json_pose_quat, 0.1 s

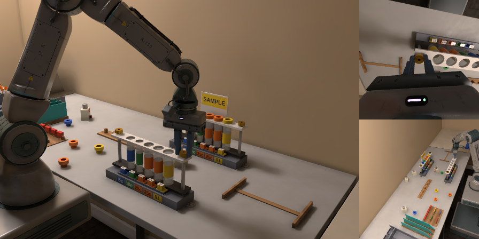R 375 -292 166, 0 0 -100, -21 98 0, 23. Base. Camera -361 -819 582, 76 56 -33, 60 -80 2
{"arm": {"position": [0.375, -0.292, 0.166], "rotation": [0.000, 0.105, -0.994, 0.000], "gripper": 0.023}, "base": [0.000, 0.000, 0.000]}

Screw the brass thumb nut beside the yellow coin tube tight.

{"arm": {"position": [0.374, -0.293, 0.165], "rotation": [0.000, 0.023, -1.000, 0.000], "gripper": 0.013}}
